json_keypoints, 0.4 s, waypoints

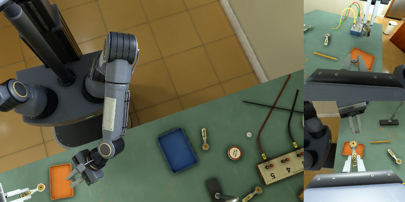R 468 -154 144, -9 62 -78, 99 15 0, 14. L 464 -9 95, 28 -79 -55, -94 -33 0, 19. Base. Camera 549 260 1109, -28 8 -96, 27 96 0
{"right": {"points": [479.5, -227.6, 237.8, 451.3, -156.2, 143.9, 485.1, -150.9, 144.0]}, "left": {"points": [430.7, 85.6, 160.8, 445.5, -15.5, 94.9, 482.3, -2.5, 94.9]}, "base": [0.0, 0.0, 0.000]}

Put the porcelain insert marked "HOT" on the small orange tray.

{"right": {"points": [470.9, -261.0, 240.4, 449.3, -188.6, 146.6, 469.0, -185.4, 146.6]}, "left": {"points": [419.3, 40.6, 134.8, 434.7, -59.0, 66.9, 470.7, -46.1, 66.9]}, "base": [0.0, -0.1, 0.000]}
